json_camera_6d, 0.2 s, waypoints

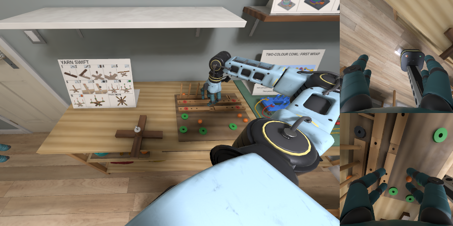R 220 -76 645, 6 61 79, 35 73 -59, 42, tips 19 -29 131, 19 29 131, -19 29 131, -19 -29 131. L -499 136 278, 0 63 77, 80 -46 38, 112, tips 19 66 131, 19 -66 131, -19 -66 131, -19 66 131. Base. Head -37 51. Camera 584, 0 -63 -77
{"right": {"position": [0.220, -0.076, 0.645], "rotation": [0.936, -0.308, 0.168, 0.346, 0.726, -0.594], "gripper": 0.042, "thumb": [0.019, -0.029, 0.131], "index": [0.019, 0.029, 0.131], "middle": [-0.019, 0.029, 0.131], "ring": [-0.019, -0.029, 0.131]}, "left": {"position": [-0.499, 0.136, 0.278], "rotation": [-0.596, -0.621, 0.509, 0.803, -0.462, 0.377], "gripper": 0.112, "thumb": [0.019, 0.066, 0.131], "index": [0.019, -0.066, 0.131], "middle": [-0.019, -0.066, 0.131], "ring": [-0.019, 0.066, 0.131]}, "base": [0.000, 0.000, 0.000], "head": [-0.639, 0.885]}

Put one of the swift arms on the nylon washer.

{"right": {"position": [0.285, -0.080, 0.673], "rotation": [0.988, -0.136, 0.074, 0.152, 0.764, -0.626], "gripper": 0.042, "thumb": [0.019, -0.030, 0.131], "index": [0.019, 0.029, 0.131], "middle": [-0.019, 0.029, 0.131], "ring": [-0.019, -0.029, 0.131]}, "left": {"position": [-0.499, 0.136, 0.278], "rotation": [-0.596, -0.622, 0.508, 0.803, -0.461, 0.378], "gripper": 0.112, "thumb": [0.019, 0.066, 0.131], "index": [0.019, -0.066, 0.131], "middle": [-0.019, -0.066, 0.131], "ring": [-0.019, 0.066, 0.131]}, "base": [0.000, 0.000, 0.000], "head": [-0.638, 0.885]}
